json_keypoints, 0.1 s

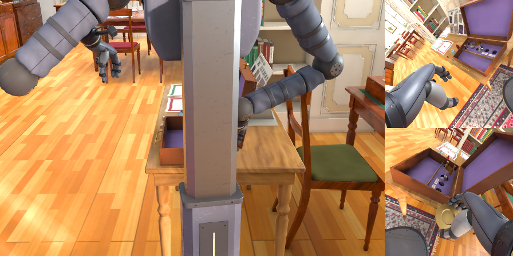R 216 -121 124, 6 13 -99, 97 -22 3, 72, tips 15 4 124, 21 90 126, 4 92 126, -12 87 122, -28 89 109. L 331 268 377, 0 0 -100, -86 51 0, 52, tips 15 -13 125, 23 -81 126, 6 -80 125, -10 -40 66, -22 -39 59. Base. Camera -1038 172 742, 91 -13 -39, -14 -99 -2
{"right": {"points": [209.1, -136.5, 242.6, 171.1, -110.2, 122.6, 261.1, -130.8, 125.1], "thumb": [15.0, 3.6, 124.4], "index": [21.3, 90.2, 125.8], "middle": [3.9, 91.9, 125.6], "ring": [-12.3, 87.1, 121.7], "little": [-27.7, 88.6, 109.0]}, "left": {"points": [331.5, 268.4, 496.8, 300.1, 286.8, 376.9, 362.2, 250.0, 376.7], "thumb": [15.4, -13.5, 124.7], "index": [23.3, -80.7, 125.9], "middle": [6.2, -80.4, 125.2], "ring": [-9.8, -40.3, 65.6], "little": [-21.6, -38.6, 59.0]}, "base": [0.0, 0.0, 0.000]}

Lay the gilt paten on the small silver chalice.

{"right": {"points": [214.7, -123.0, 243.7, 184.6, -97.3, 123.9, 259.9, -117.3, 126.1], "thumb": [15.6, 19.6, 124.4], "index": [20.3, 81.4, 125.8], "middle": [4.2, 86.0, 125.5], "ring": [-12.4, 85.5, 121.7], "little": [-27.8, 88.8, 108.7]}, "left": {"points": [331.3, 268.4, 496.7, 299.9, 286.8, 376.8, 361.9, 250.0, 376.6], "thumb": [15.4, -13.6, 124.7], "middle": [6.3, -80.7, 125.1], "little": [-21.4, -38.6, 59.1]}}
